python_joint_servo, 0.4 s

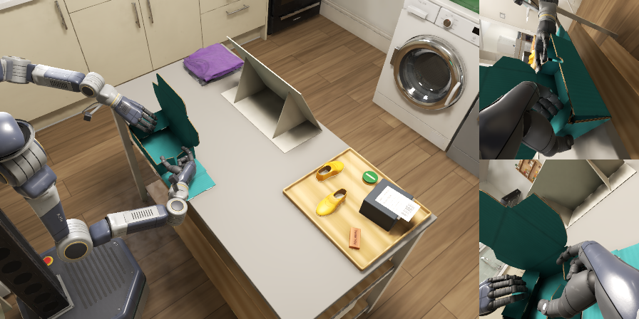R joints 66 15 -61 66 108 -63 -16, 497 -118 64, 1 100 -5, 100 -1 -4, 46, tips 22 5 124, 20 87 126, 6 44 74, -10 40 65, -22 40 58. L joints 58 52 -104 101 50 -36 -44, 488 78 58, 54 2 -84, -13 99 -6, 44, tips 15 -16 125, 21 -76 125, 4 -73 125, -12 -74 122, -28 -77 109. Torso joints 600. Base. Camera 142 -994 1111, 38 53 -76, 81 -59 0
right.servo_j([1.152, 0.258, -1.057, 1.154, 1.879, -1.092, -0.276])
right.gripper.move(0.046)
right.move_thumb(0.022, 0.005, 0.124)
right.move_index(0.020, 0.087, 0.126)
right.move_middle(0.006, 0.044, 0.074)
right.move_ring(-0.010, 0.040, 0.065)
right.move_little(-0.022, 0.040, 0.058)
left.servo_j([1.020, 0.903, -1.807, 1.766, 0.873, -0.632, -0.766])
left.gripper.move(0.044)
left.move_thumb(0.015, -0.016, 0.125)
left.move_index(0.021, -0.076, 0.125)
left.move_middle(0.004, -0.073, 0.125)
left.move_ring(-0.012, -0.074, 0.122)
left.move_little(-0.028, -0.077, 0.109)
torso.move(0.600)
base.move(0.000, 0.000, 0.000)

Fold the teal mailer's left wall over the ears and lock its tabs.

right.servo_j([1.139, 0.265, -1.058, 1.128, 1.879, -1.085, -0.277])
right.gripper.move(0.049)
right.move_thumb(0.015, 0.004, 0.125)
right.move_index(0.015, 0.090, 0.126)
right.move_ring(-0.010, 0.041, 0.065)
right.move_little(-0.021, 0.039, 0.058)
left.servo_j([1.012, 0.893, -1.786, 1.776, 0.810, -0.694, -0.709])
left.gripper.move(0.039)
left.move_thumb(0.015, -0.017, 0.124)
left.move_middle(0.004, -0.066, 0.125)
left.move_ring(-0.012, -0.066, 0.122)
left.move_little(-0.028, -0.071, 0.109)
